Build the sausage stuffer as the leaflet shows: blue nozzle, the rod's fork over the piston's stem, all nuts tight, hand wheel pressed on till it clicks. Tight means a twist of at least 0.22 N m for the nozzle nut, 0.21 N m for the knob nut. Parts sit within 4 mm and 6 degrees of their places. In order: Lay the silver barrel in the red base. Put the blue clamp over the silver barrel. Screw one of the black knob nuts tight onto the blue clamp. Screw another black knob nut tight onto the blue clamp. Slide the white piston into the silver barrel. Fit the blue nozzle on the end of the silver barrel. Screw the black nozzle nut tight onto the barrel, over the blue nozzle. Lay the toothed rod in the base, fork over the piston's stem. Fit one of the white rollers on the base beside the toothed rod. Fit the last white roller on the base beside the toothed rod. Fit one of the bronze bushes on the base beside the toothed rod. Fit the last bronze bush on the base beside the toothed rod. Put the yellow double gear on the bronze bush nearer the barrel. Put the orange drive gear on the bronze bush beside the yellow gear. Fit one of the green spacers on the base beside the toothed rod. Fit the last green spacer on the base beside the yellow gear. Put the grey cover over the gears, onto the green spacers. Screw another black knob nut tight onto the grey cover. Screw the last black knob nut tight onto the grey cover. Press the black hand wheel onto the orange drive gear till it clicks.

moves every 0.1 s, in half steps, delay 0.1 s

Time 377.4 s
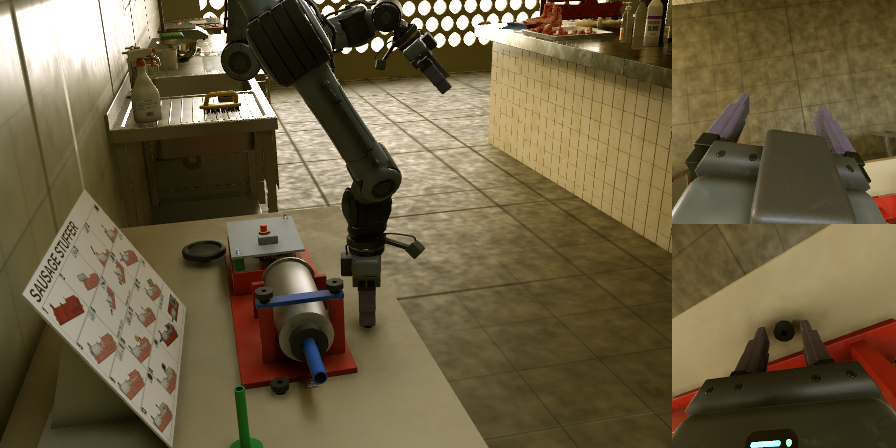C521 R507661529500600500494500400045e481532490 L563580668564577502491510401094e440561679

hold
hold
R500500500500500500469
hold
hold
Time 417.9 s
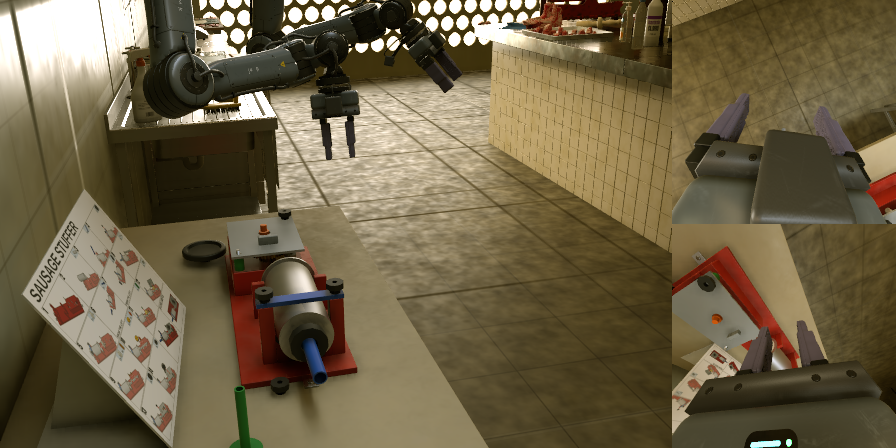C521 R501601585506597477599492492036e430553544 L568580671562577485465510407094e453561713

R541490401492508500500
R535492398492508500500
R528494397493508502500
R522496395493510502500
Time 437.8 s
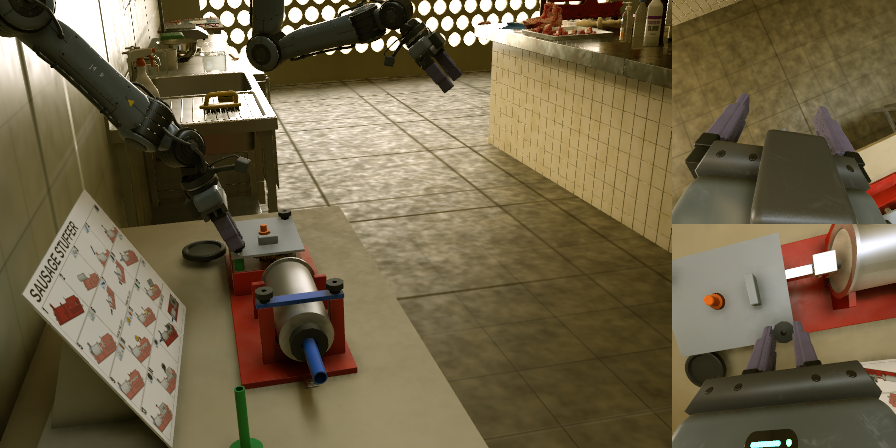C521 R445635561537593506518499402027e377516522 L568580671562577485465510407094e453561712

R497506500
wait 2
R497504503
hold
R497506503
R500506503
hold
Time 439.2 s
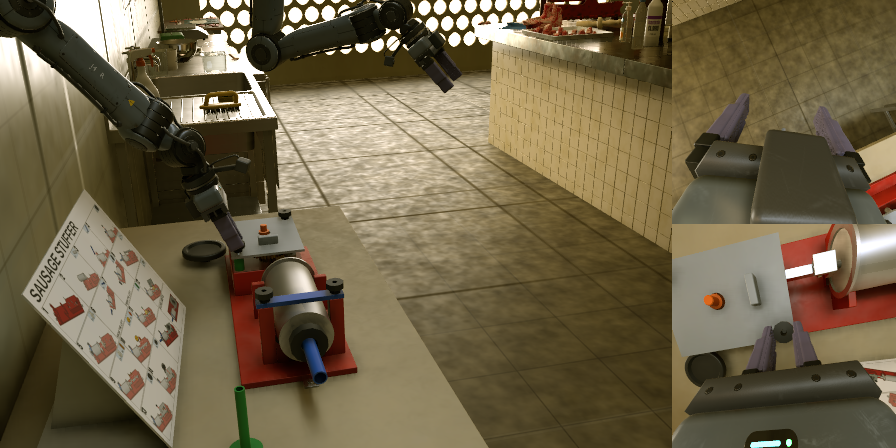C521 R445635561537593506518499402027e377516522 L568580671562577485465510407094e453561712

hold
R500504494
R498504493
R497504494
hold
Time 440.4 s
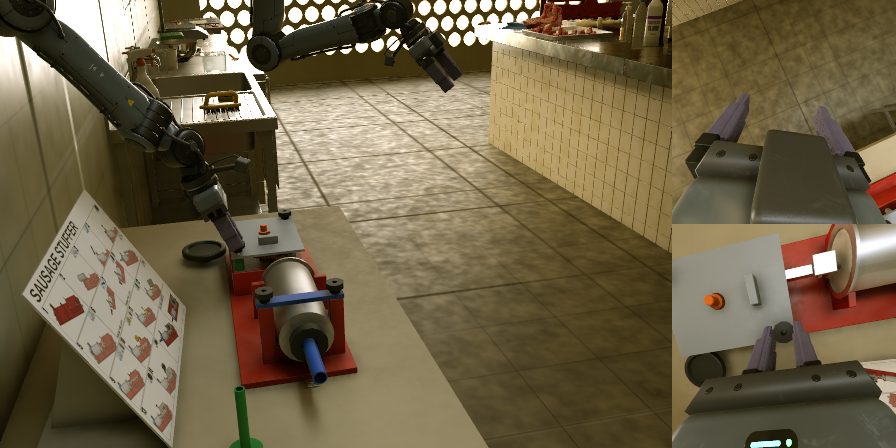C521 R445635561538592506518499402027e377516522 L568580671563577485465510407094e453561712

R493506504
R495506506
hold
R497506506
R499506507
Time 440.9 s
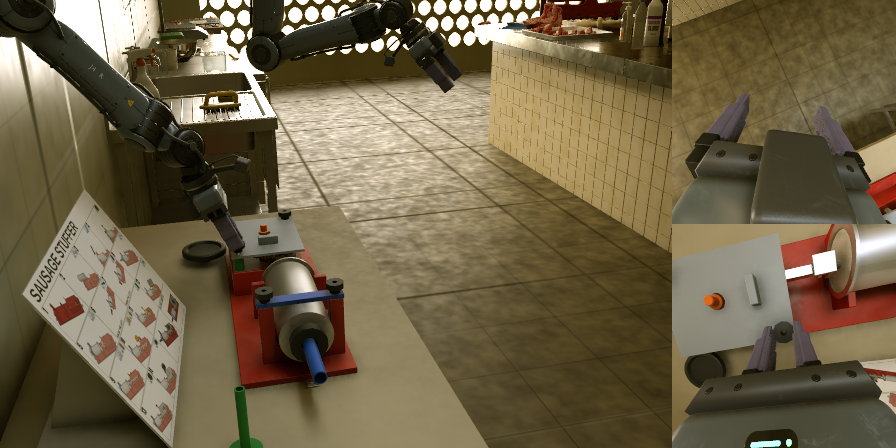C521 R445635561538592506518499402027e377516522 L568580670562577485465510407094e453561712

R502506507
hold
R503506506
R507506504
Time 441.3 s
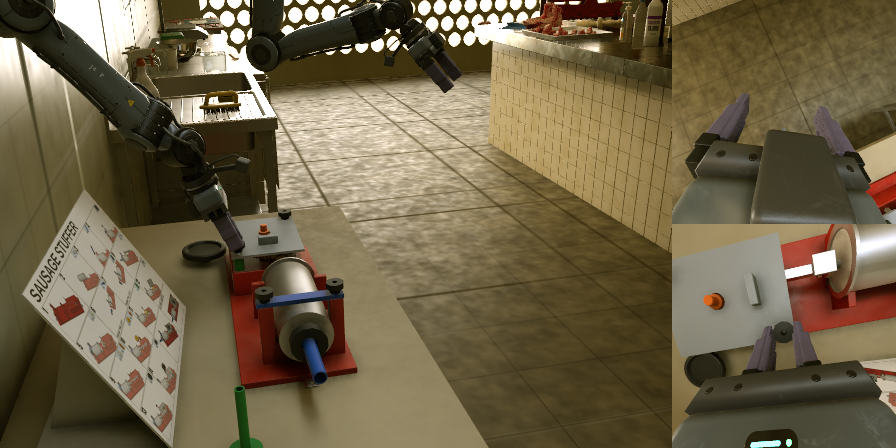C521 R445635561537593505518498402027e377516522 L568580670562577485465510407094e453561712

hold
R507504501
R508504500
R510504498
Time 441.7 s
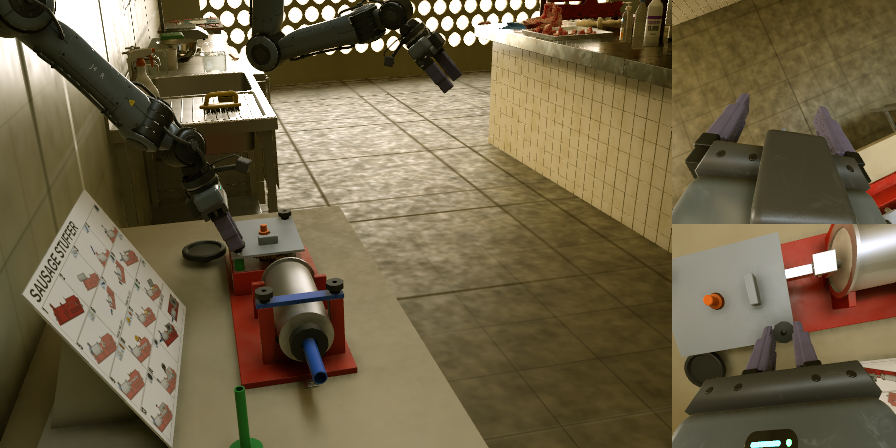C521 R445635561537593506518499402027e377516522 L568580671562577485465510407094e453561713

R510504495
R508504494
R508504491
hold
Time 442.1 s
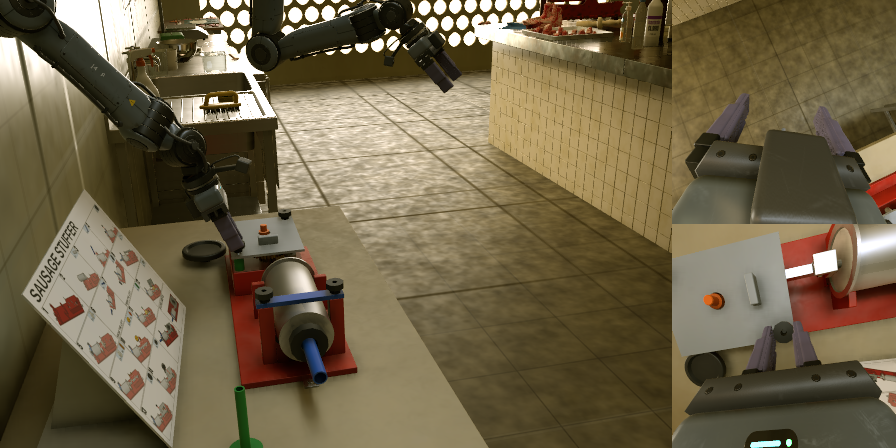C521 R445635561537593506519499402027e377516522 L568580671562577485465510407094e453561712

R505502489
R504504487
hold
R502504486
R500504486
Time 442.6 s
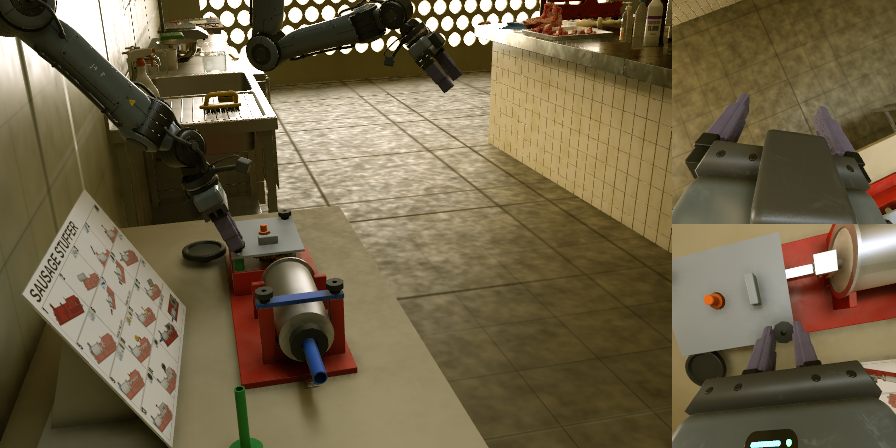C521 R445635561537593507519500402027e377516521 L568580671562577485465510407094e453561712

R497504486
hold
R494504486
R498500496500500500500
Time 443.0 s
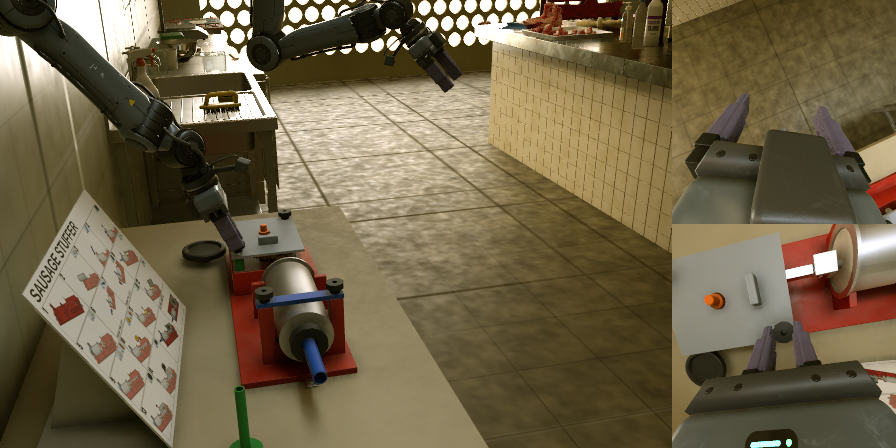C521 R445635561538592507519500402027e377515521 L568580671562577485465510407094e453561712

hold
hold
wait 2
R498500496500500500513
hold
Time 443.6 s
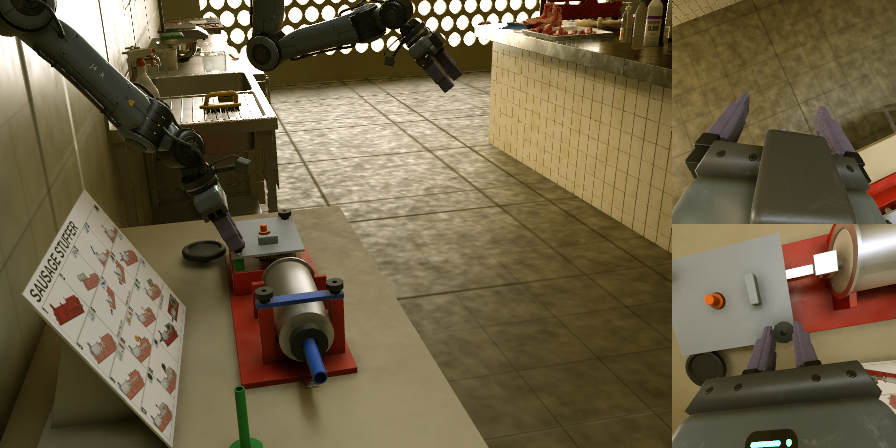C521 R445635561538592507519500402027e377516521 L568580671562577485465510407094e453561712

hold
hold
hold
hold
R500498500499500507500
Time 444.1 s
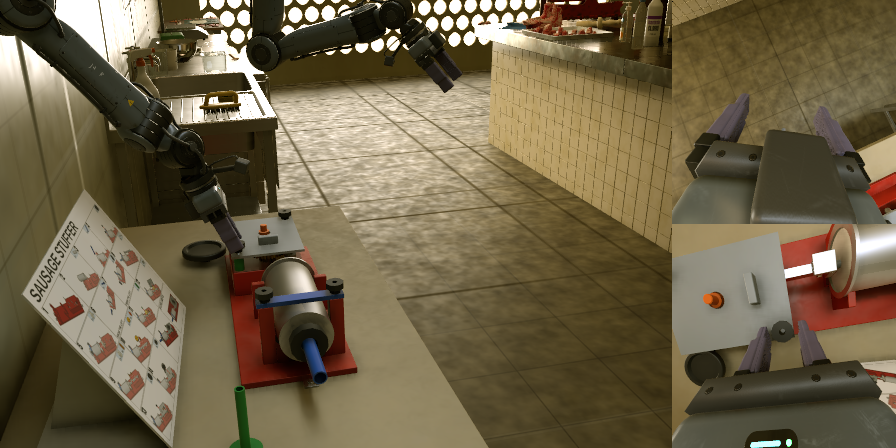C521 R445635561538592507519500402040e377515521 L568580671562577485465510407094e453561712

R501498501496500516500
R501498501496500524500
R500498503495500531500
R500502500493500534500
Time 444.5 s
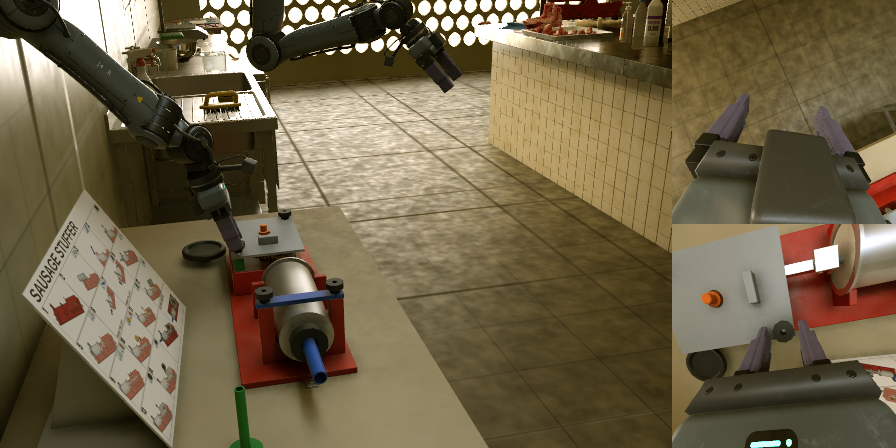C521 R445635561524597505519500402040e381518520 L568580671562577485465510407094e453561713

R500508500494500533500
R500508500495500528500
R500506500496500521500
R500504500
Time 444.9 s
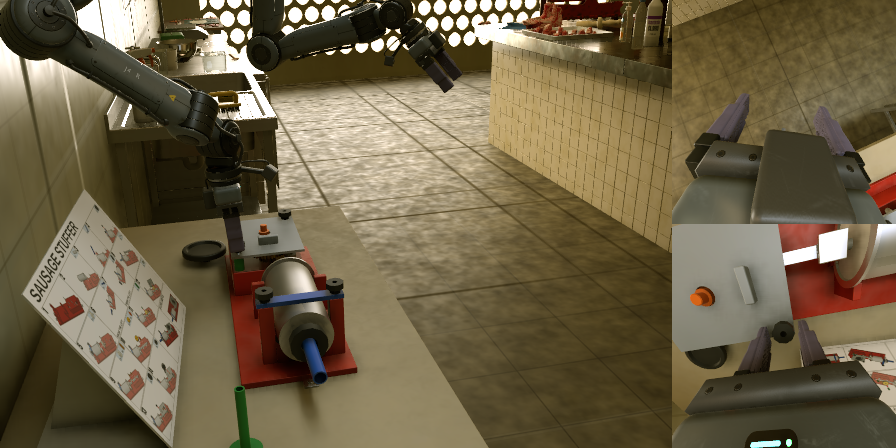C521 R445636561503600500519500402040e386527524 L568580671563577485465510407094e453561713

hold
hold
R500500500500500500476
hold
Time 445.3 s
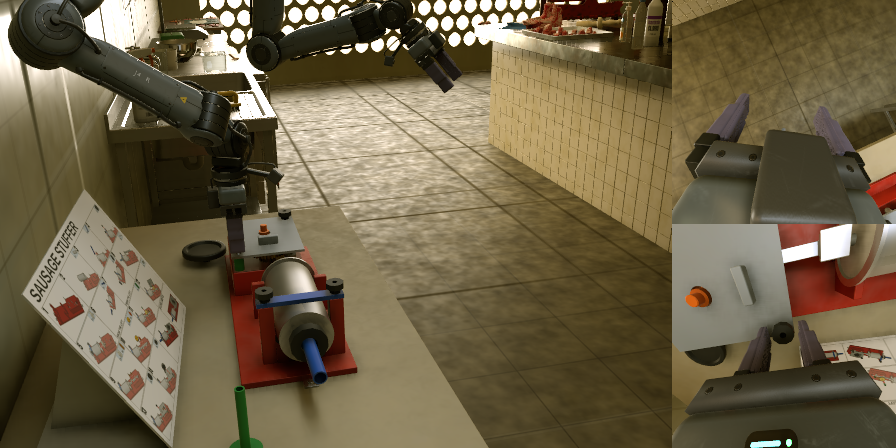C521 R445636561500600500519500402040e386528524 L568580671562577485465510407094e453561712

hold
hold
hold
hold
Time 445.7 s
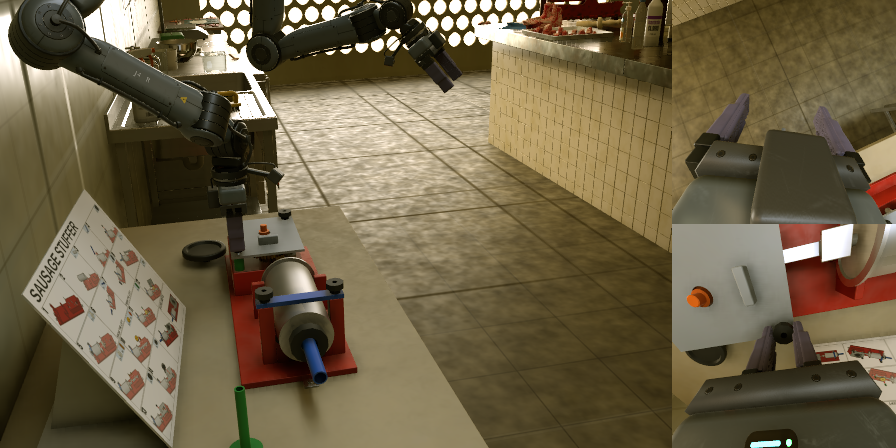C521 R445636561500600500519500402027e386528524 L568580671562577485465510407094e453561712

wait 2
R500502500499500501500
R500504500499508501500
R500504500500546500500
R500504500500588500512e470520541
R500504500499608501500
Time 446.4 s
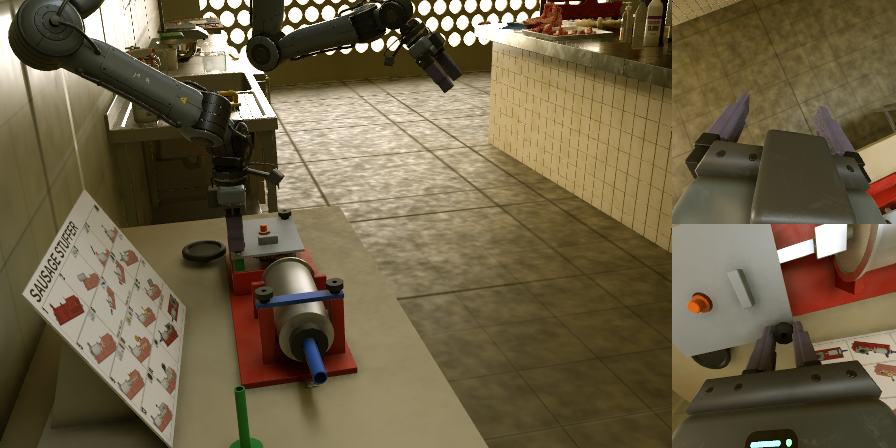C521 R445636561500600500496500400027e383530528 L568580671562577485465510407094e453561712

R501504499499604501500
R501504499499564501500
R500504497500524500500
hold
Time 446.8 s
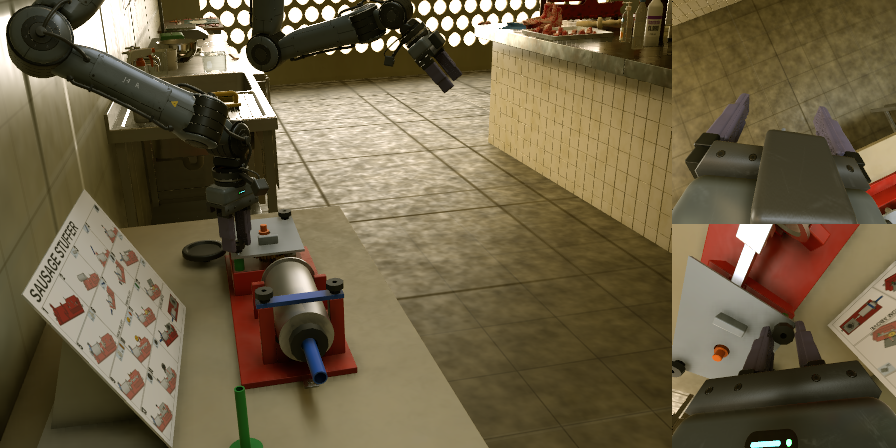C521 R445637561499600500440500420039e378533535 L568580671562577485465510407094e453561712

hold
hold
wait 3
R500498503
Re496502507
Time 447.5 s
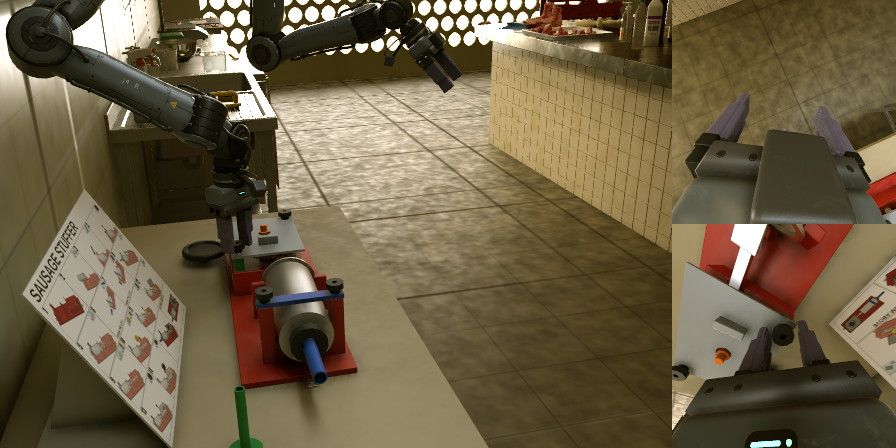C521 R445636561499600500440500420039e378533535 L568580671562577485465510407094e453561712

hold
hold
hold
R500502500
R500502500499492499500
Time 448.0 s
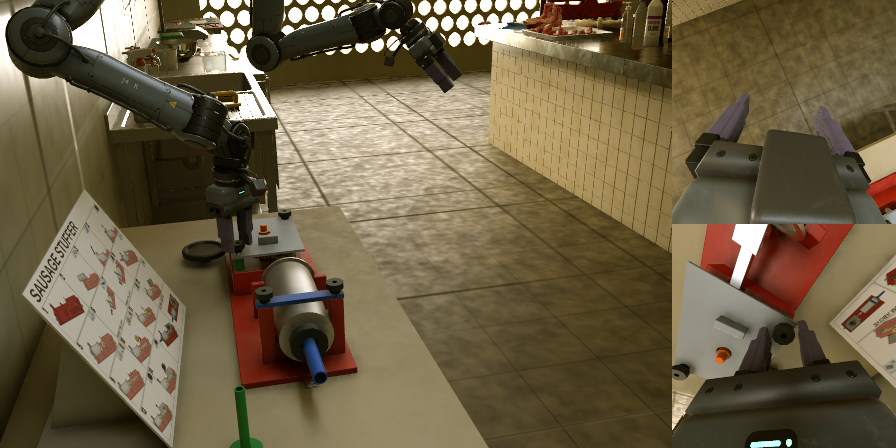C521 R445636561499600500440500420039e378533536 L568580671562577485465510407094e453561712

R501502501499458499500
R500500500500422500500
R501498499500404500500e535482454
R500500500500402500500
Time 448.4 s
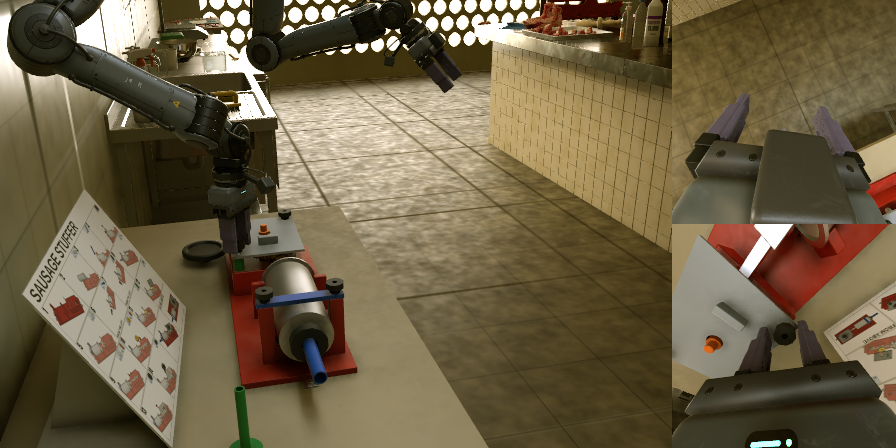C521 R445637561500600499486499401039e383530528 L568580671562577485465510407094e453561713

R499500501501402501500
R501500499501402501500
R501500499500402500500e526488475
R499500501500402500477
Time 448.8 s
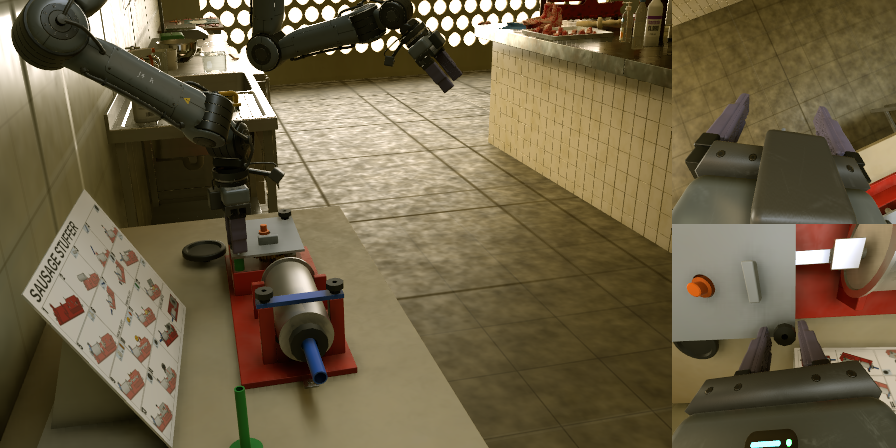C521 R445637561500600499558500418039e390527521 L568580671563577485465510407094e453561713

R499500501500402500500
R501500499500410500500
R500500500501444501500
R500500500501488501500e513496493
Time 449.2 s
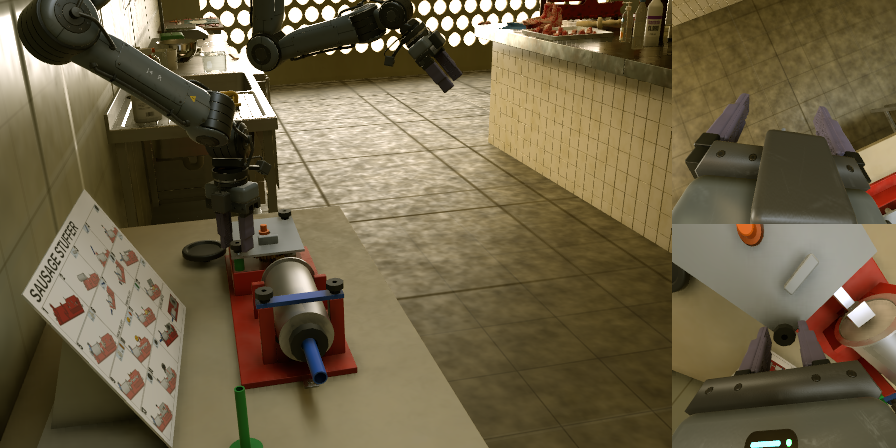C521 R445637561500600499593500464032e395525517 L568580671562577485465510407094e453561713

R499500501500540500500
R499500501500580500500
R499500501500596500500
R499500501500598500500
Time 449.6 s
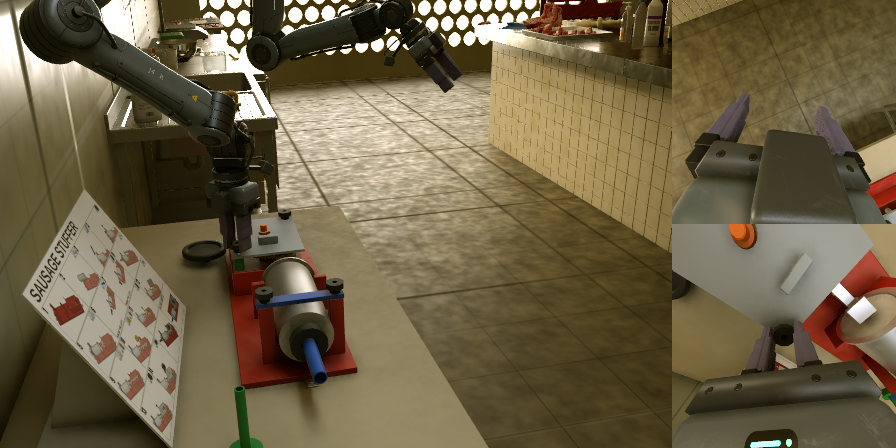C521 R445637561500600500574500433028e393526519 L568580671562577485465510407094e453561712

R499500501500598500500
R499500501500600500500
R499500501499598499500
R499500501499598499511
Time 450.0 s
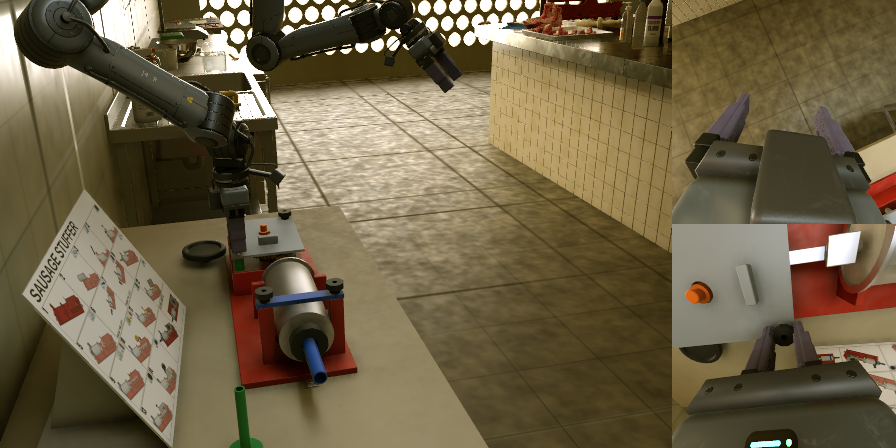C521 R445637561500600500507500400028e388528523 L568580671562577485465510407094e453561712

R499500501500598500500e466516536
R499500501500592500500
R499500501500558500500
hold
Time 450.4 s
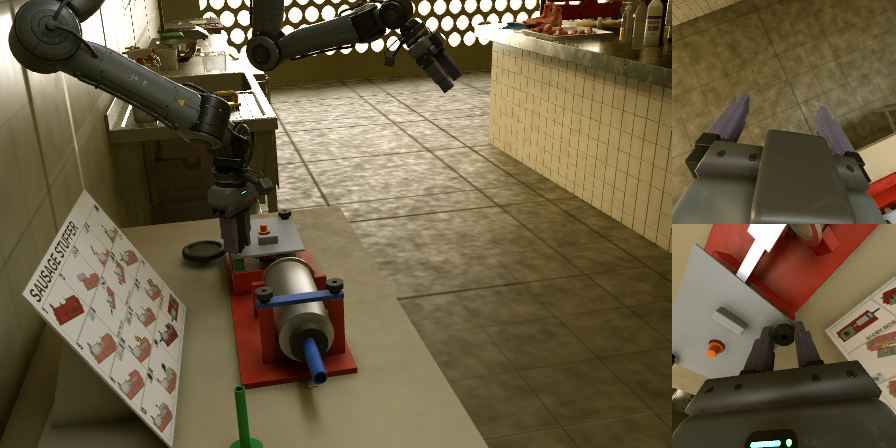C521 R445637562500600500442500419039e382530530 L568580671562577485465510407094e453561712

hold
hold
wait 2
R500498500
R500498500499494499500
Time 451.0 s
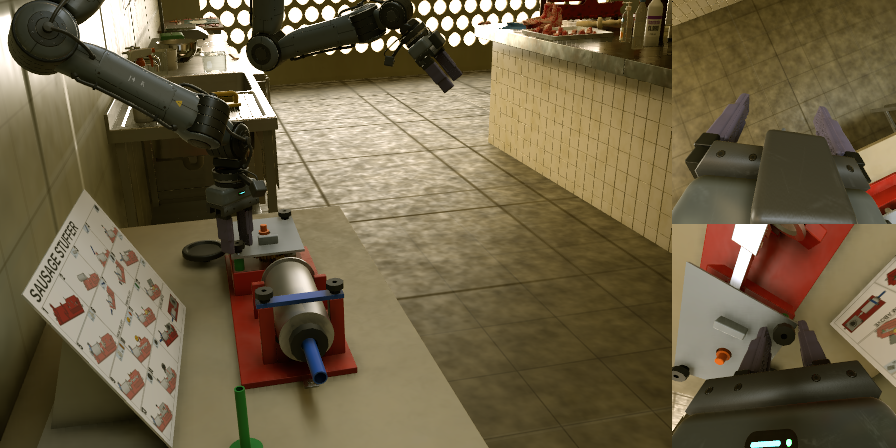C521 R445637562500600500440500420039e382531530 L568580671562577485465510407094e453561713

R500498500499458499500
R500500500500420500500
R501500499500404500500e530488468
R500500500501402501500
